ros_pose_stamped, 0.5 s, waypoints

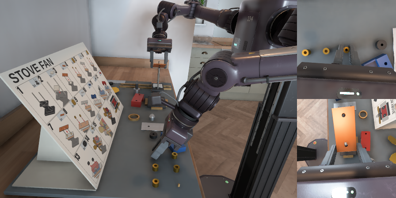R 458 -47 179, 0 59 -80, 100 1 0, 50. L 467 358 30, 45 -8 -89, -16 -99 0, 14. Base. Camera 499 789 381, 0 -91 -40, -100 -2 5
right_pose: {position: {x: 0.4575, y: -0.0469, z: 0.1785}, orientation: {x: -0.669, y: -0.675, z: -0.221, w: 0.221}}
right_gripper: {position: 0.0496}
left_pose: {position: {x: 0.4673, y: 0.3585, z: 0.0299}, orientation: {x: 0.969, y: -0.077, z: 0.235, w: 0.021}}
left_gripper: {position: 0.0145}
base: {forward: 0.0000, left: 0.0000, turn_left: 0.000}

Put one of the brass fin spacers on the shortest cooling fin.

right_pose: {position: {x: 0.4572, y: -0.0472, z: 0.1844}, orientation: {x: -0.676, y: -0.680, z: -0.200, w: 0.202}}
right_gripper: {position: 0.0396}
left_pose: {position: {x: 0.4665, y: 0.3584, z: 0.0297}, orientation: {x: 0.969, y: -0.077, z: 0.234, w: 0.020}}
left_gripper: {position: 0.0000}
base: {forward: 0.0001, left: 0.0000, turn_left: 0.000}
